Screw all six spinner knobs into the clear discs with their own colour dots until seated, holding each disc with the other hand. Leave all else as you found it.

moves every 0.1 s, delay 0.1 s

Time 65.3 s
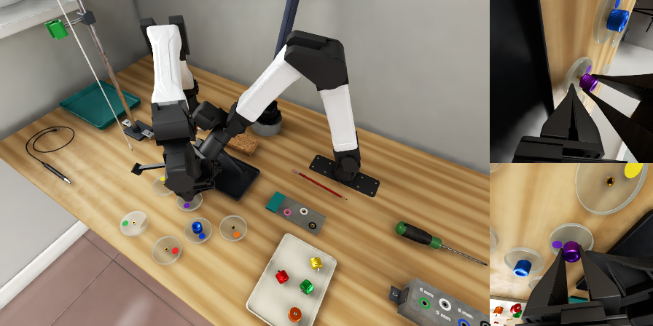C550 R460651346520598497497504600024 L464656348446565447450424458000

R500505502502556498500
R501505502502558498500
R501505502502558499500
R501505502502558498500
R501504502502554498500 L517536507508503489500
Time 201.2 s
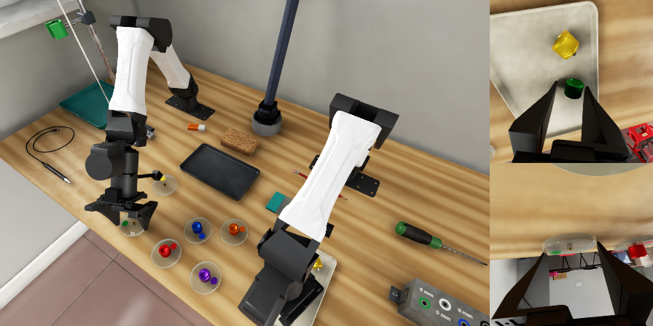C550 R425654325490572431599499485068 L531653289524597497559483421036

hold
R500502499
R500502499500500500493
R499502500500500500504 L501502500500500500492
R499502500
hold
hold
L502502500
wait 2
R501492504
R503480510
R509463519499499500500
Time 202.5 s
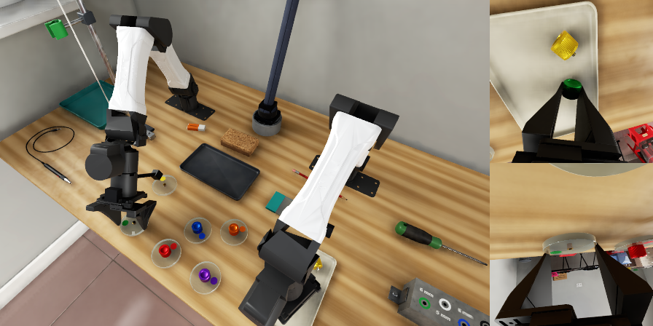C550 R426652326490573432599499485068 L532654289524597497559483421024

R518449524498497500500
R536454525498492500500
R552468524498487500500
R564487523500484500500
R566500522500483500500
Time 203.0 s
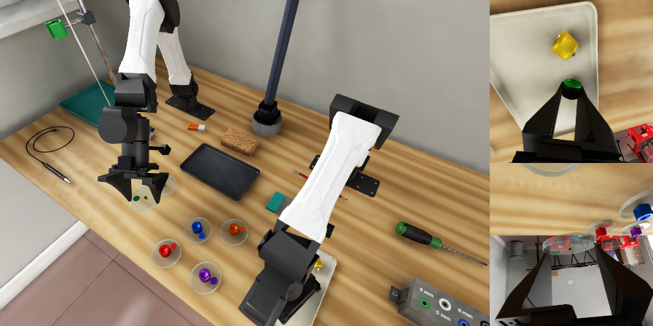C550 R442637336500571430600499498068 L532654289524597497559483421024

R559512518500485500500
R549520515500487500500
R532526509
R516528504
R507525501499498500500
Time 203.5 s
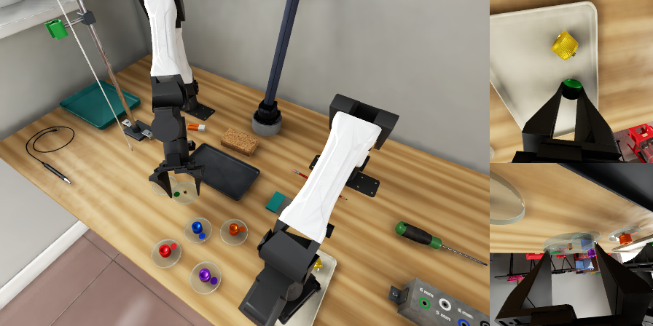C550 R461646343511572432599499514068 L532654289524597497559483421024

R503520500
hold
R501505499
hold
hold
R501504500
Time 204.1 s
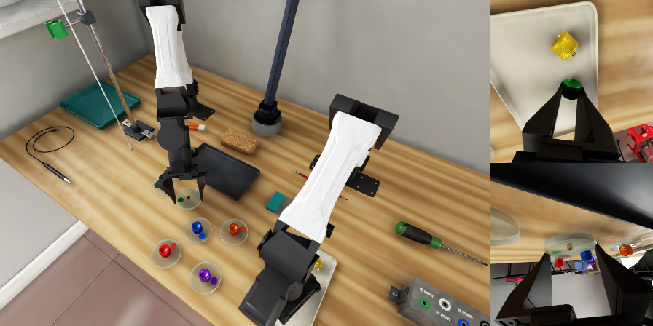C550 R461651343511572432599499515068 L532654289524597497559483421024

R501507500
R501508500499500501500
R501507499 L501500500
R500505499 L500491500
R501503499 L498479501500499501500
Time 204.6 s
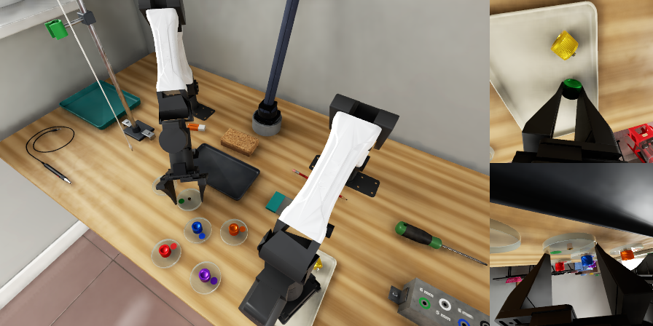C550 R461653343511572432599499515068 L531653290524597497558483421024

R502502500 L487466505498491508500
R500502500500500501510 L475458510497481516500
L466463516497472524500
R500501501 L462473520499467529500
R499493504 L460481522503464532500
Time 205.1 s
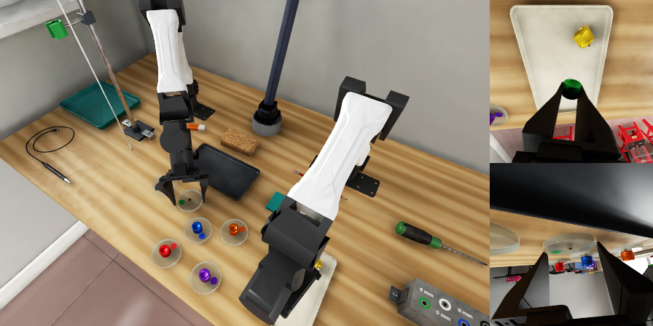C550 R461653343510572431599500515075 L523641294505600499577495437024

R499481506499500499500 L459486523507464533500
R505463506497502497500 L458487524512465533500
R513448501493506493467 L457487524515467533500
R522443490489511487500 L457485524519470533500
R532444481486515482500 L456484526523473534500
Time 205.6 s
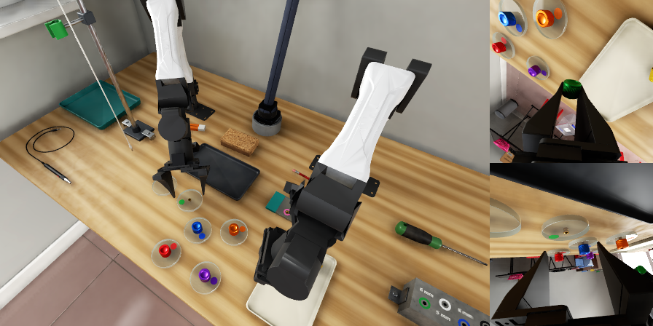C550 R463644344511570429599497512068 L507637302462592502591538481024

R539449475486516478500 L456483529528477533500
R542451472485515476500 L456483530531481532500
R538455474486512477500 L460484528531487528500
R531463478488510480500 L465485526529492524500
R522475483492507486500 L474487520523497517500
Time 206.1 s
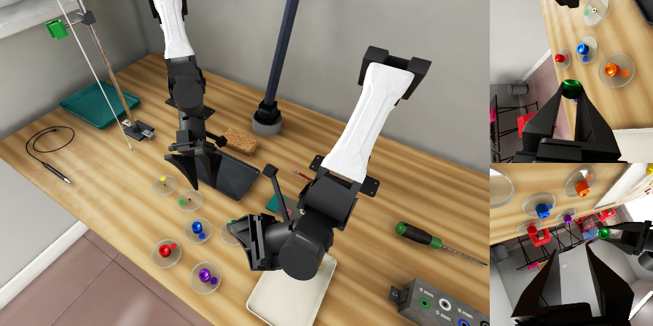C550 R479621334513548413593464494042 L486630315420558514559573536024

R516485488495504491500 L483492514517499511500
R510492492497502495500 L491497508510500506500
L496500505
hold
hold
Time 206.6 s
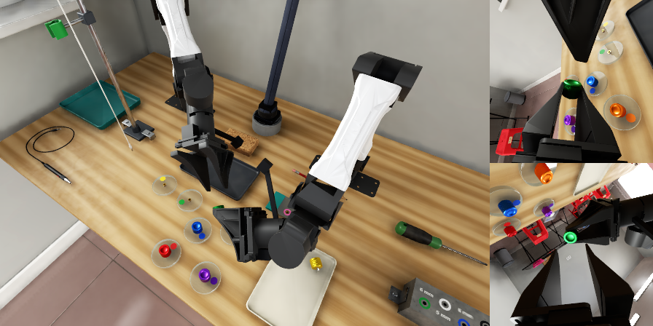C550 R484616330513542410588454491042 L480627319412543522548572551024

hold
R501500494497498498500
R501503489494496496500
R503509483492494496500
R501514479492494496500
R501514478495495498500
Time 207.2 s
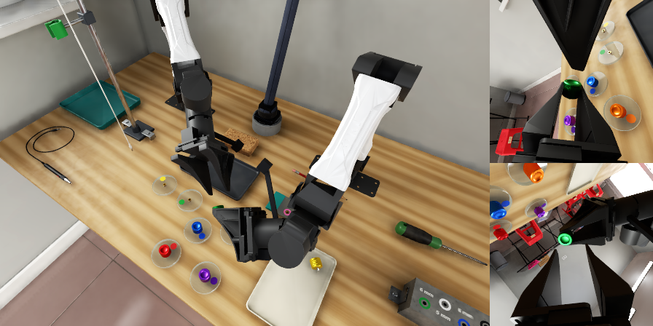C550 R485616327518536408587450498042 L480627319412543521548572551024

R502511481497497499500
R502507486
R502503489
hold
hold
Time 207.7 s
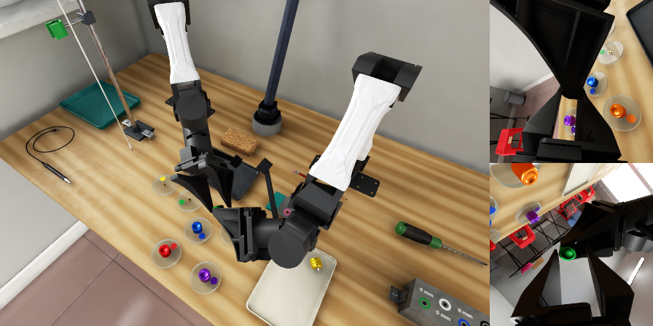C550 R486621320523531408586449504042 L480627319412543521548572551024

hold
R500499497499500500475
hold
R499499497
hold
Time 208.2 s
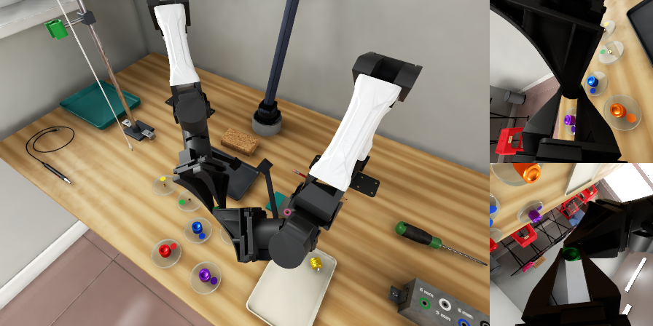C550 R485621320521532408586449502024 L480627318412543521548572551024

hold
R504496499499499499492
hold
hold
L499501503501502501524
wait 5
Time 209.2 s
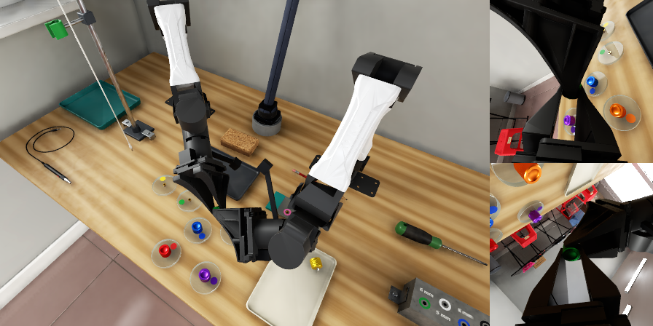C550 R485621320521532408586449502024 L480627319412543522548572551024

hold
hold
R502496499 L499501502
R501494504 L500502497
R501491510 L501504491
